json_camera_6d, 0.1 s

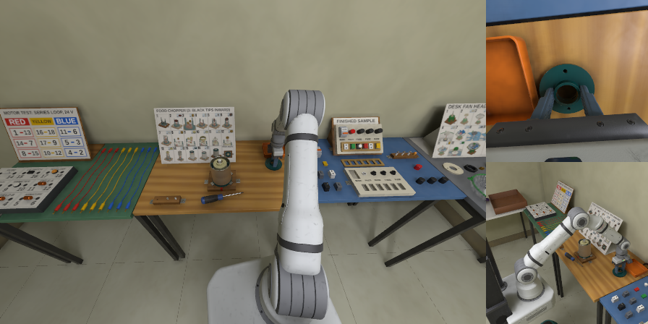R 172 -2 968, 0 71 71, 3 71 -71, 44. Base. Camera 710, 0 -71 -71
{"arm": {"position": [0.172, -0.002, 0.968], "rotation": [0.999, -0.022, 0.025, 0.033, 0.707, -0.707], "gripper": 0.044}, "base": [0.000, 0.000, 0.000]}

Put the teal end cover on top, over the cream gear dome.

{"arm": {"position": [0.172, -0.002, 0.969], "rotation": [0.999, -0.022, 0.024, 0.033, 0.707, -0.706], "gripper": 0.033}, "base": [0.000, 0.000, 0.000]}
